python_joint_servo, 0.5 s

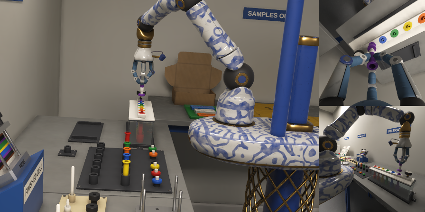R joints 0 34 -57 98 31 66 -96, 406 -305 213, -1 0 -100, 86 51 -1, 8, tips 0 -11 144, 10 7 145, -10 7 145. Torso joints 567. Base. Camera 450 1569 512, -7 -98 -21, -100 5 7
arm.servo_j([0.005, 0.595, -0.994, 1.703, 0.536, 1.148, -1.680])
arm.gripper.move(0.008)
arm.move_thumb(0.000, -0.011, 0.144)
arm.move_index(0.010, 0.007, 0.145)
arm.move_middle(-0.010, 0.007, 0.145)
torso.move(0.567)
base.move(0.000, 0.000, 0.000)

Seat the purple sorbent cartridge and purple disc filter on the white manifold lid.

arm.servo_j([0.001, 0.592, -0.993, 1.712, 0.536, 1.137, -1.681])
arm.gripper.move(0.043)
arm.move_thumb(0.000, 0.021, 0.119)
arm.move_index(-0.029, -0.017, 0.104)
arm.move_middle(0.029, -0.017, 0.104)
